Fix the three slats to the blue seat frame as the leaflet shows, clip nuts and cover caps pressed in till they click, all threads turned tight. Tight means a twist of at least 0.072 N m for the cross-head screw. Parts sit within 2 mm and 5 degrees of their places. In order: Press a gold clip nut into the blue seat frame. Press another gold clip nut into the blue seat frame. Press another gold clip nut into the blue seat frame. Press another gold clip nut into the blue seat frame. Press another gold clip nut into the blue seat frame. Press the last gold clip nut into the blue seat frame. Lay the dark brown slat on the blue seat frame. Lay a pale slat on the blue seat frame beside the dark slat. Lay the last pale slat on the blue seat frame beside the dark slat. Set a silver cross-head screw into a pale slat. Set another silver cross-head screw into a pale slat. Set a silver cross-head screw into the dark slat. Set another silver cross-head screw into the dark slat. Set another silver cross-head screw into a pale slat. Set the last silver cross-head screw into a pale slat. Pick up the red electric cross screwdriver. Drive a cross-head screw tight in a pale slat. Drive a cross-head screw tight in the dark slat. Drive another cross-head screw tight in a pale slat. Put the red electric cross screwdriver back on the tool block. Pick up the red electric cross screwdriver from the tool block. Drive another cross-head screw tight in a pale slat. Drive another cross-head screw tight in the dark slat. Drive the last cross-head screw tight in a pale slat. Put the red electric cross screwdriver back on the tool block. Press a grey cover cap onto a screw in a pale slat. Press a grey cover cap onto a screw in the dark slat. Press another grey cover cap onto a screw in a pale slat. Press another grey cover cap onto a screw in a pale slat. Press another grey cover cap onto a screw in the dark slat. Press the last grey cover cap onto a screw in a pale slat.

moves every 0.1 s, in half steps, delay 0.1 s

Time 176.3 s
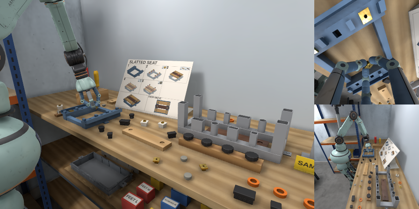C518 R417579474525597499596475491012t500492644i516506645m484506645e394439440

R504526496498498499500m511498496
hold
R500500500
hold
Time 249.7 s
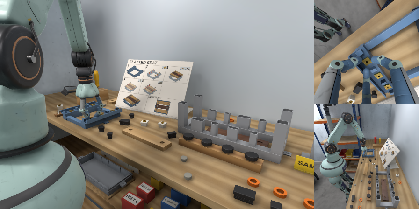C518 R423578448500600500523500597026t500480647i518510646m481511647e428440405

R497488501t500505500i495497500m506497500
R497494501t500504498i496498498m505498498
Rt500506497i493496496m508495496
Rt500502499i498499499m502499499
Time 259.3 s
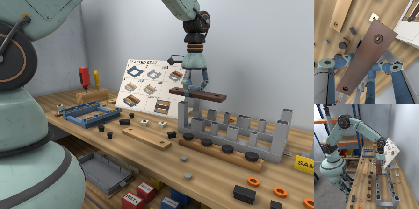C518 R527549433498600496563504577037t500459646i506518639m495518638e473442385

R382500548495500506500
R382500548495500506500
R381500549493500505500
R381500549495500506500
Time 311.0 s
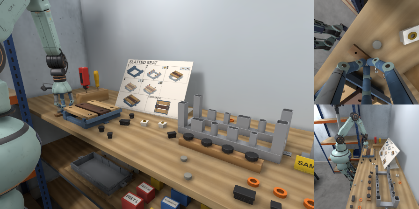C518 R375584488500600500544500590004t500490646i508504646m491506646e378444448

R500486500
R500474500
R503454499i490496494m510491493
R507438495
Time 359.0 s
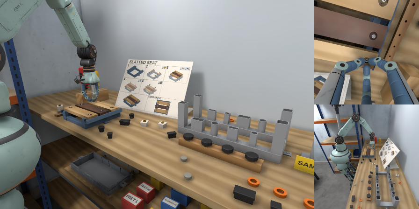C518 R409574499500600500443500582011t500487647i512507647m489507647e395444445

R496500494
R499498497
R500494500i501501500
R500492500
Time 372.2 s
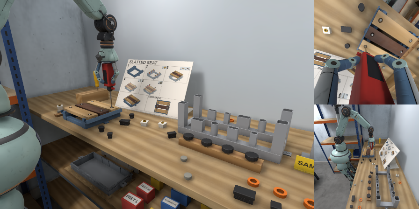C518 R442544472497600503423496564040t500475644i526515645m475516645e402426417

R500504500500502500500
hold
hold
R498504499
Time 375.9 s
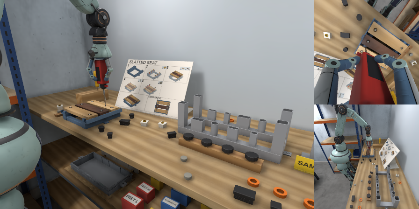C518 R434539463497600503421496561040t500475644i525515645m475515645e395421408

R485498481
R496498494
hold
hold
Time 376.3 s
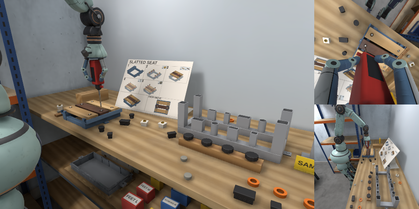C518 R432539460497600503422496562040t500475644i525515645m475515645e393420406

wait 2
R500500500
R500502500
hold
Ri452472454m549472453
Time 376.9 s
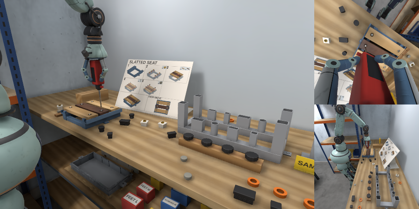C518 R432539460497600503422496562040t500475644i525515645m475515645e394420406

hold
hold
R501508498502500501500
R501518498
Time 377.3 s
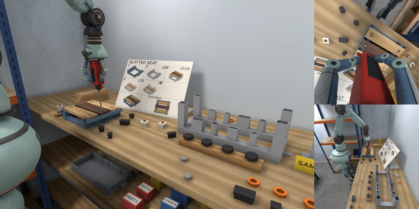C518 R432540460497600503422496562040t500475644i526514645m475515645e394420406

R501520498502500501500
R500514500
R500512500
R500514500
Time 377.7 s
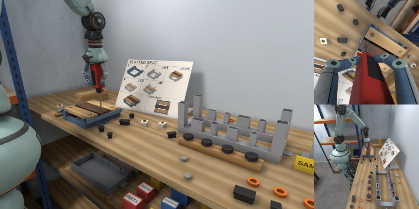C518 R432543460497600504422495562040t500476644i526514645m475516645e395421408

R500514500
hold
hold
R498514499
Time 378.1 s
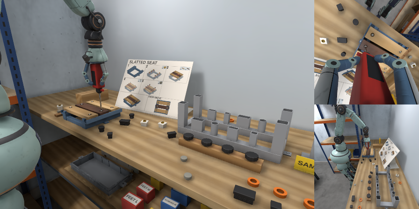C518 R432543460497600504422495562039t500476644i526514645m475516645e395421408

hold
R500516500
hold
hold
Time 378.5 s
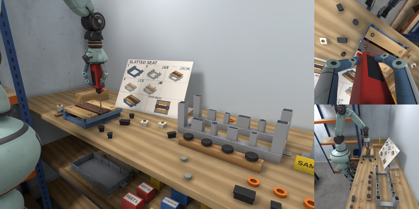C518 R432544460497600504422495562039t500476644i526514645m476516645e395421408

hold
hold
hold
hold
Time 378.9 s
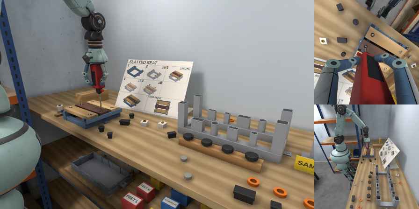C518 R432544460497600504422495562039t500476644i526514645m476516645e396421408

R498516499
R498514499
R498510499
R500506500
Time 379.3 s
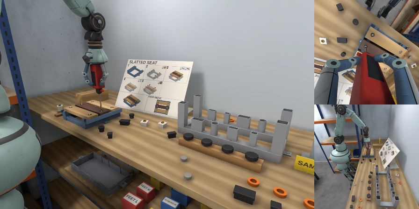C518 R432544460497600504422495562039t500476644i526513645m476516645e396421408

hold
hold
hold
hold
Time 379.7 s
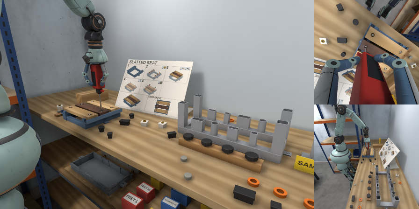C518 R432544460497600504422495562039t500476644i526513645m476516645e396421408

R498504499
R498504499500502500500
hold
hold
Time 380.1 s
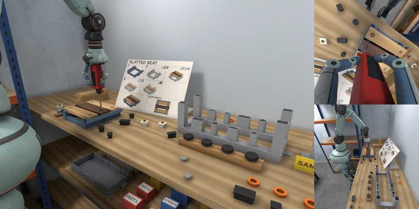C518 R432544460497600504422495563039t500476644i526513645m476516645e395421408

hold
R499504502500502500500
hold
hold
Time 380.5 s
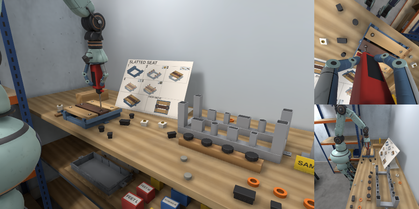C518 R432544460497600504423495564039t500476644i526513645m476516645e395421408

hold
R498504499500502500500
hold
hold
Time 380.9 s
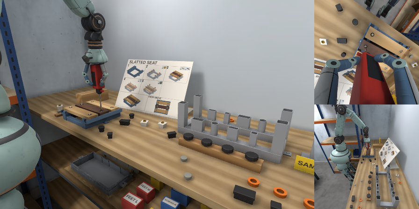C518 R432544460497600504424495564039t500476644i526513645m476516645e395421408

R500504500
R500504500499502502500
hold
hold
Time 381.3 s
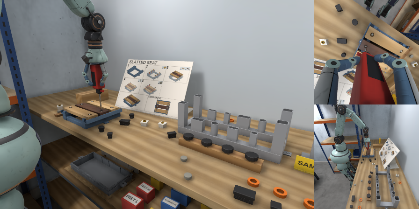C518 R432544460497600504424495565039t500476644i526513645m476516645e396421408

hold
R498504499500502500500
hold
hold
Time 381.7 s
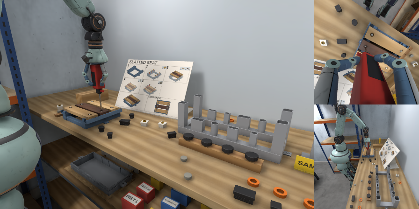C518 R432544460497600504425495566039t500476644i526513645m476516645e396421408

hold
R500504500500502500500
hold
hold
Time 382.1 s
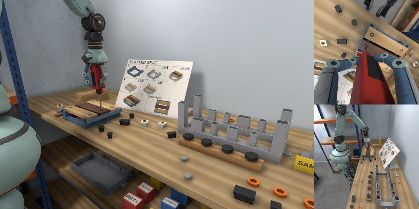C518 R432544460497600504425495566039t500476644i526513645m476516645e396421409

hold
hold
hold
R500498500
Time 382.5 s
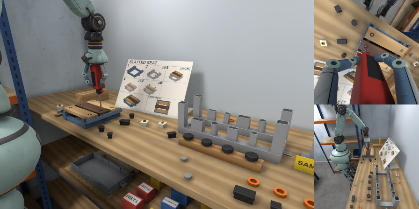C518 R432544460497600504425495566039t500476644i527513645m476517645e396421409

Rm546470454
hold
hold
hold
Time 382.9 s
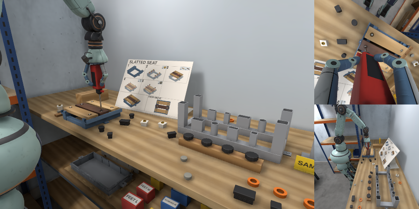C518 R432544460497600504425495566039t500476644i527512645m477517645e396421409

R500500500500486500500
R500500500500476500500
R500500500500482500500
hold
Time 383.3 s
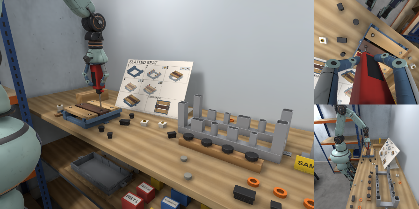C518 R432544460496600503418495558039t500476644i527513645m476516645e396421409

hold
R500496500
R500492500
R500488500
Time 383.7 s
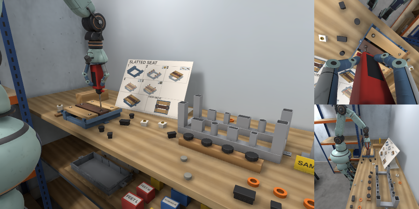C518 R432544460496600503418495557039t500476644i527513645m476516645e396421408

R498484499
R493482492i450475454m547470454
R486482479500502500500
R471486460500506500500
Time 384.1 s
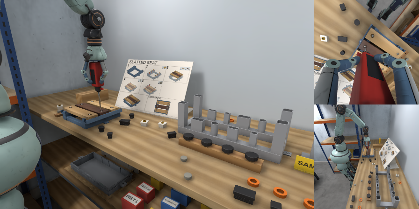C518 R431541459496600503418495557039t500476644i526513645m476516645e394420407

R459490448500510500500
R462492452500508500500
R472494463500506500500
R487498482
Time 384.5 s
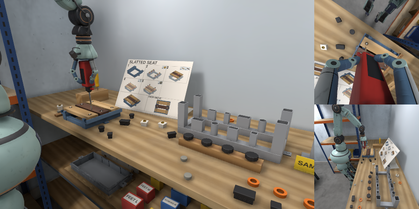C518 R423539448497600504422495562039t500476644i526513645m476516645e386416397

hold
R500498500499500502500
hold
hold
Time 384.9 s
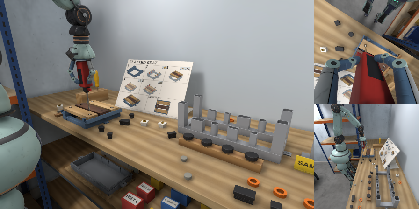C518 R423539448496600504422495562039t500476644i526513645m476516645e386416396

R500510500500504500500
R499522502500506500500
R499522502500504500500
R500516500
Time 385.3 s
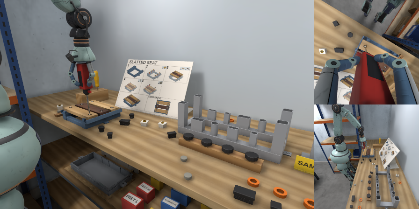C518 R423543448496600504424495565039t500476644i526513645m476516645e388417399

R501512498500502500500
R500514500
R500514500
R500514500
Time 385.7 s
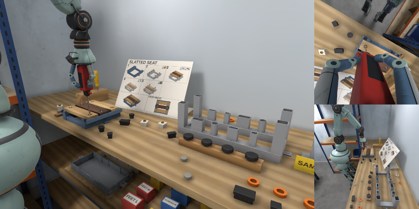C518 R423543448497600504424495565039t500476643i526513645m476516645e388417399

hold
hold
R498514499
hold
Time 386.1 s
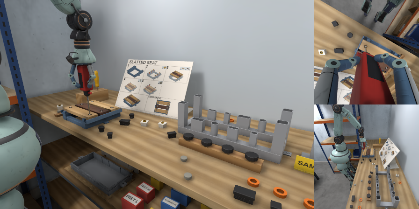C518 R423543448497600504424495565039t500476643i526513645m476516645e388417399

R500516500
hold
hold
hold
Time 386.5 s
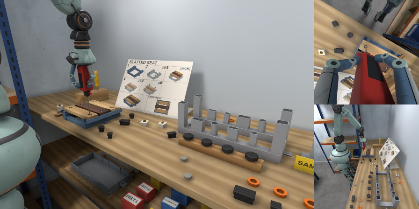C518 R423544448497600504424495565039t500476643i526513645m476516645e389417399

hold
hold
R498516499
R498514499
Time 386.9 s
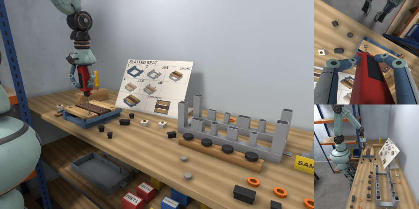C518 R423544448497600504424495565039t500476643i526513645m476516645e389417400

R498510499
R499506502
hold
R500506500
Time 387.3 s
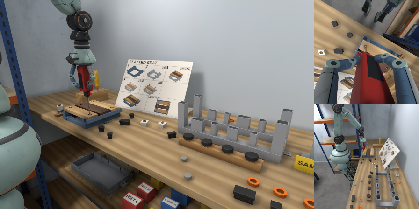C518 R423544448496600504424495565039t500476643i526513645m476516645e389417400

hold
hold
hold
R498504499
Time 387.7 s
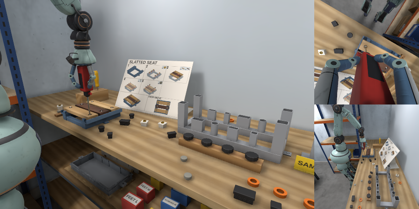C518 R423544448496600504424495565039t500476643i526513645m476516645e389417400

hold
hold
hold
R500504500500502500500
